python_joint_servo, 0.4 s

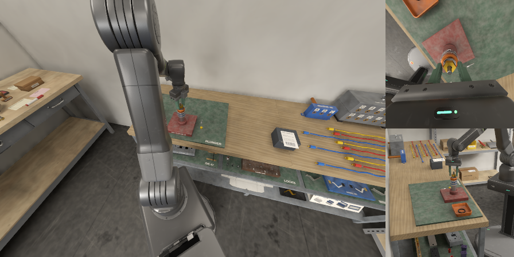R joints 23 32 88 0 59 132, 470 -249 193, 0 0 -100, 42 -91 0, 38. Torso joints 532. Base. Camera -101 -36 708, 56 -29 -77, -46 -89 0
arm.servo_j([0.409, 0.566, 1.535, 0.000, 1.038, 2.303])
arm.gripper.move(0.038)
torso.move(0.532)
base.move(0.000, 0.000, 0.000)

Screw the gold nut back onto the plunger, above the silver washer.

arm.servo_j([0.410, 0.566, 1.532, 0.000, 1.043, 1.435])
